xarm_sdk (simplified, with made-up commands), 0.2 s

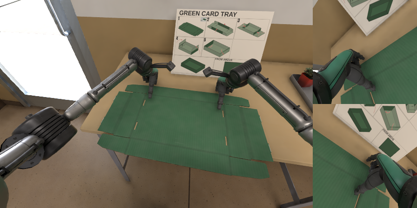R 636 -160 814, -8 0 -100, 100 -3 -8, 72, tips 15 -12 123, 16 106 123, 6 43 75, -10 40 66, -21 39 60. L 651 134 818, -8 0 -100, -100 3 8, 67, tips 15 12 123, 15 -96 126, 6 -43 74, -10 -40 66, -21 -39 60. Base. Head 10 40. Camera 140 15 1282, 66 14 -74, 18 -98 -2
right.set_servo_cartesian([635.6, -160.0, 814.3, -175.6, -0.1, 88.1])
right.set_gripper_position(638)
right.move_thumb(15.2, -12.3, 123.0)
right.move_index(15.5, 106.3, 122.9)
right.move_middle(5.8, 43.2, 74.9)
right.move_ring(-9.8, 39.8, 65.7)
right.move_little(-21.2, 39.3, 59.9)
left.set_servo_cartesian([650.5, 134.1, 817.7, 175.2, -0.1, -92.0])
left.set_gripper_position(594)
left.move_thumb(15.1, 12.2, 123.0)
left.move_index(15.3, -96.2, 126.4)
left.move_middle(6.0, -43.5, 74.4)
left.move_ring(-9.9, -40.1, 65.9)
left.move_little(-21.3, -38.9, 59.7)
base.move(0.0, 0.0, 0.0)
head.move(10.3, 40.1)

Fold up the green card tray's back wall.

right.set_servo_cartesian([634.8, -159.9, 805.5, -173.6, 0.0, 88.3])
right.set_gripper_position(611)
right.move_thumb(15.1, -12.3, 123.3)
right.move_index(18.5, 99.8, 125.0)
right.move_middle(5.8, 43.2, 74.8)
right.move_ring(-9.8, 39.9, 65.7)
right.move_little(-21.0, 38.6, 59.9)
left.set_servo_cartesian([650.9, 134.4, 813.8, 174.5, 0.0, -92.0])
left.set_gripper_position(576)
left.move_thumb(15.1, 12.0, 123.1)
left.move_index(15.8, -92.7, 126.4)
left.move_middle(6.0, -43.8, 73.9)
left.move_ring(-9.9, -40.2, 65.7)
left.move_little(-21.1, -38.9, 59.7)
head.move(10.2, 40.0)
